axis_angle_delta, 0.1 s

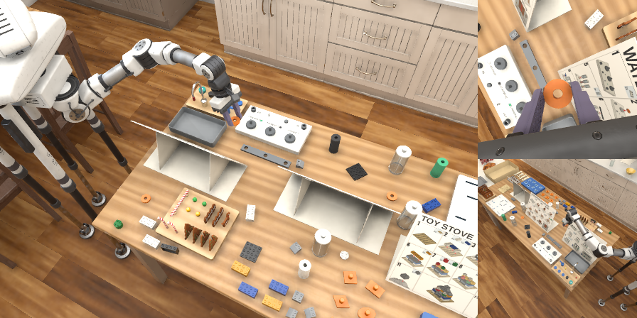R 890 -7 1154, 26 -14 -96, -50 -87 0, 38. Base. Camera 1148 -900 2249, -16 54 -82, 98 17 -8

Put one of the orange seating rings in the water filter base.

position: 0.0 0.0 0.0; gripper: 2.8
base: 0.5 3.7 -1.3
